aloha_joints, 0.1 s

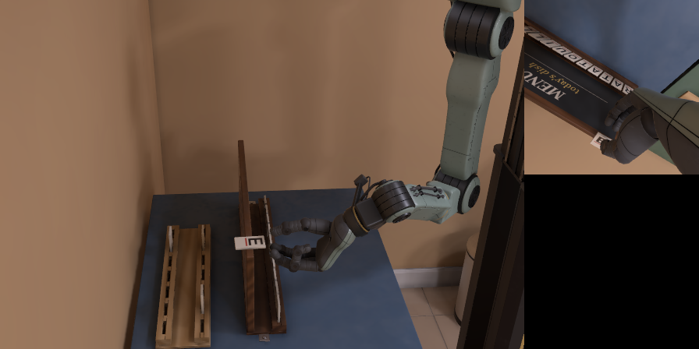R joints -47 -9 126 -41 -82 -133, 507 167 223, 99 -13 0, 0 1 -100, 27, tips 20 33 148, 31 79 150, 8 79 150, -14 49 80. Torso joints 765. Camera 616 1314 1060, -6 -86 -50, -100 6 0
[-0.816, -0.155, 2.207, -0.710, -1.431, -2.326, 0.24, 0.020, 0.033, 0.148, 0.031, 0.079, 0.150, 0.008, 0.079, 0.150, -0.014, 0.049, 0.080, 0.765]

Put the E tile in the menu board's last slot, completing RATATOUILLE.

[-0.807, -0.148, 2.197, -0.705, -1.425, -2.331, 0.24, 0.019, 0.033, 0.148, 0.031, 0.079, 0.150, 0.009, 0.079, 0.150, -0.014, 0.049, 0.080, 0.765]
